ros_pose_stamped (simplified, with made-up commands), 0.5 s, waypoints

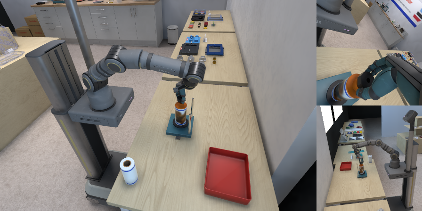R 503 -12 189, 0 0 -100, -51 86 0, 39, tips 13 13 105, 19 64 106, 3 65 106. Base. Camera 590 -702 708, -22 75 -63, 97 23 -6
pose: {position: {x: 0.5028, y: -0.0117, z: 0.1890}, orientation: {x: -0.262, y: 0.965, z: -0.002, w: 0.001}}
gripper: {position: 0.0389}
thumb: {thumb_x: 0.0132, thumb_y: 0.0128, thumb_z: 0.1048}
index: {index_x: 0.0191, index_y: 0.0641, index_z: 0.1059}
middle: {middle_x: 0.0033, middle_y: 0.0646, middle_z: 0.1059}
base: {forward: 0.0000, left: 0.0000, turn_left: 0.000}

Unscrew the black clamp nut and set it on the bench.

pose: {position: {x: 0.5026, y: -0.0098, z: 0.1899}, orientation: {x: 0.289, y: 0.957, z: 0.001, w: 0.000}}
gripper: {position: 0.0463}
thumb: {thumb_x: 0.0132, thumb_y: 0.0096, thumb_z: 0.1043}
index: {index_x: 0.0174, index_y: 0.0687, index_z: 0.1052}
middle: {middle_x: 0.0033, middle_y: 0.0679, middle_z: 0.1054}
base: {forward: -0.0001, left: 0.0001, turn_left: 0.000}
